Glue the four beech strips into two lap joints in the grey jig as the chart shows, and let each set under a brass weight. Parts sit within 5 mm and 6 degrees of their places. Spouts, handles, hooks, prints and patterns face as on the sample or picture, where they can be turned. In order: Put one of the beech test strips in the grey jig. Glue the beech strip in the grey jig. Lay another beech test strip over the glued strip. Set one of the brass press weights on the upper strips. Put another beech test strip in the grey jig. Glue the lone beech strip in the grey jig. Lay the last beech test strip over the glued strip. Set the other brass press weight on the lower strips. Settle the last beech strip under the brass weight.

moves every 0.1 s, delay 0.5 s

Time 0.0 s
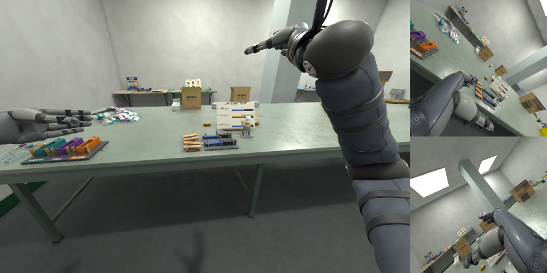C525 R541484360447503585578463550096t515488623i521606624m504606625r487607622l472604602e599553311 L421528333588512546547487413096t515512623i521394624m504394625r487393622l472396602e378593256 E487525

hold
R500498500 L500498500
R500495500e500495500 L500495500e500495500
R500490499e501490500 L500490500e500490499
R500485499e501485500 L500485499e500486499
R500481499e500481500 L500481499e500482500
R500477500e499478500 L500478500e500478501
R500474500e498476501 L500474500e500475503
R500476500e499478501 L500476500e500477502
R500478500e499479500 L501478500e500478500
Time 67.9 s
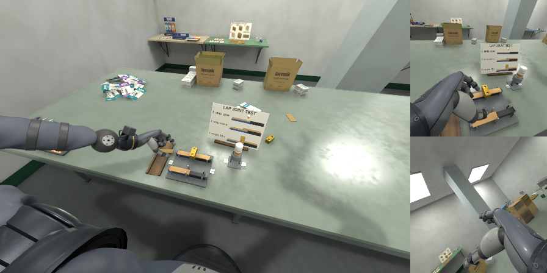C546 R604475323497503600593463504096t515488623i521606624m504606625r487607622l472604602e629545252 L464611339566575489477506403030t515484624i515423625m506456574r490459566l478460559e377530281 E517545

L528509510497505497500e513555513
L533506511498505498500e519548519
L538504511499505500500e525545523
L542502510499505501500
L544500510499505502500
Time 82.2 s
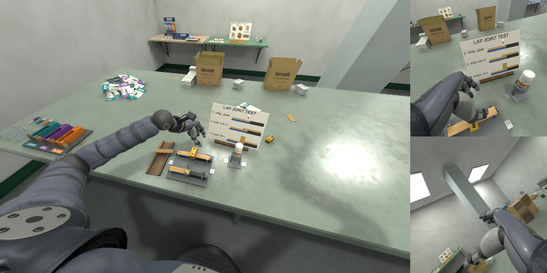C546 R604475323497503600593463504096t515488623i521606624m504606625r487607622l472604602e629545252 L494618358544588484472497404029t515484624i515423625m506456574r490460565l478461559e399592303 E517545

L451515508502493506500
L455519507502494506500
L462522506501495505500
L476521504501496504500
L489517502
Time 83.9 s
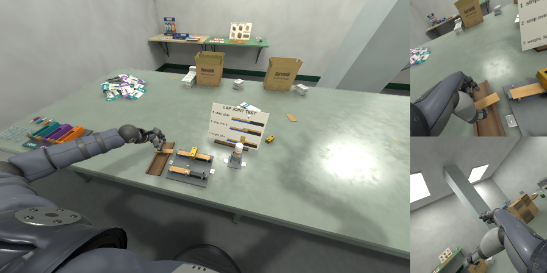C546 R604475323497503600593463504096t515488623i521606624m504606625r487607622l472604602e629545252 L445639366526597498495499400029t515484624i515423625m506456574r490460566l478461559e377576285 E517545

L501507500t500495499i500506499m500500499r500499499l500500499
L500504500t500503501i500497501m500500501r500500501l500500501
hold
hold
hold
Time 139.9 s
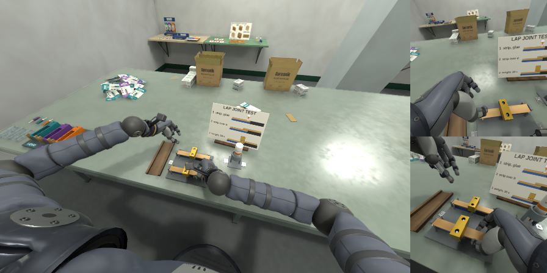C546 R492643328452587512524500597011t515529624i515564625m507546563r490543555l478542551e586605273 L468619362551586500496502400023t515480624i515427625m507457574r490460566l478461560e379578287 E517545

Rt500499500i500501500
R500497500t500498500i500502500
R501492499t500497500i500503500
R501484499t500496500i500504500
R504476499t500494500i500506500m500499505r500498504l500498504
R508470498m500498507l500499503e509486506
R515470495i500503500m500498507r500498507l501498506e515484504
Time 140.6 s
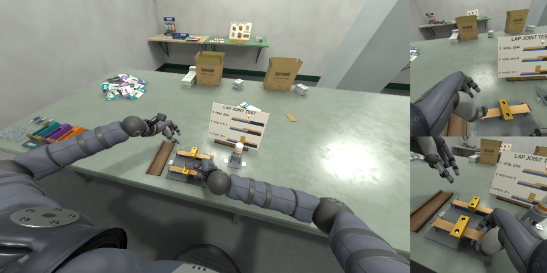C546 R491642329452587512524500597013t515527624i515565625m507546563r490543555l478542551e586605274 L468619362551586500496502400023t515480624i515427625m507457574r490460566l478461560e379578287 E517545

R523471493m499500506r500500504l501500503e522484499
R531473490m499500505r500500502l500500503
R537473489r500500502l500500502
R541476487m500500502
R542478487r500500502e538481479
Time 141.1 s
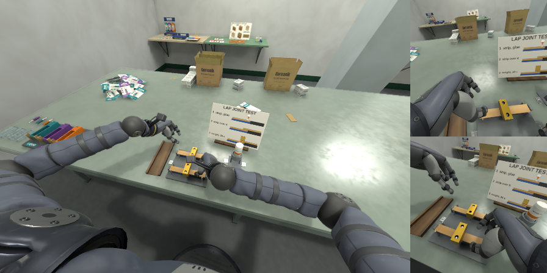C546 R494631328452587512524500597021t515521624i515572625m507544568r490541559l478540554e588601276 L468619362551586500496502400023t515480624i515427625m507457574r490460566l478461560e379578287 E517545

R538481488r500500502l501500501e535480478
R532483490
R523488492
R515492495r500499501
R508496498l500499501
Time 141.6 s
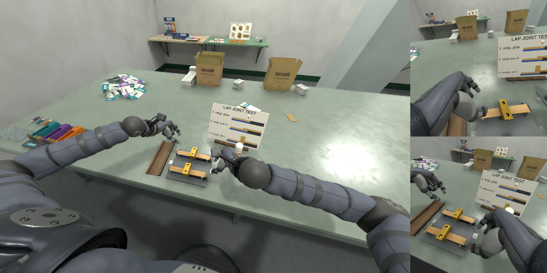C546 R513616322452587512524500597022t515521624i515573625m506543574r490541564l478540558e604593270 L468619362551586500496502400023t515480624i515427625m507457574r490460566l478461560e379578287 E517545

R504498500
hold
hold
hold
hold
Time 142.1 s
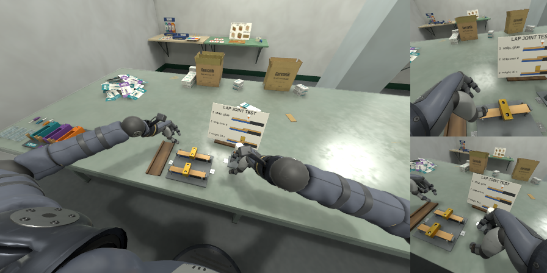C546 R527609317452587512524500597023t515521624i515573625m506543574r490540566l479540559e618585260 L468619362551586500496502400023t515480624i515427625m507457574r490460566l478461560e379578287 E517545

hold
hold
hold
hold
hold
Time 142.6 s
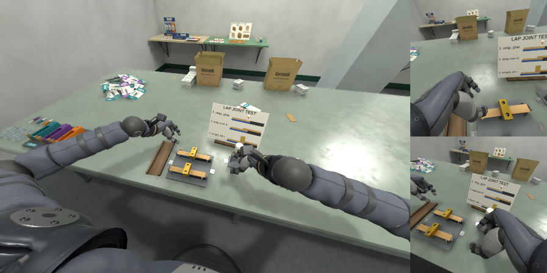C546 R527609317452587512524500597023t515521624i515573625m506543574r490540566l478539560e619585259 L468619362551586500496502400023t515480624i515427625m507457574r490460566l478461560e379578287 E517545

hold
hold
hold
hold
hold
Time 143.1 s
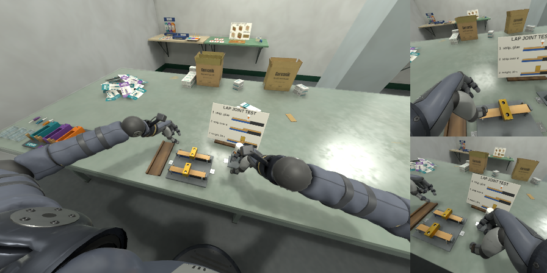C546 R527609317452587512524500597023t515521624i515573625m506543574r490540566l478539560e619585259 L468619362551586500496502400023t515480624i515427625m507457574r490460566l478461560e379578287 E517545

done
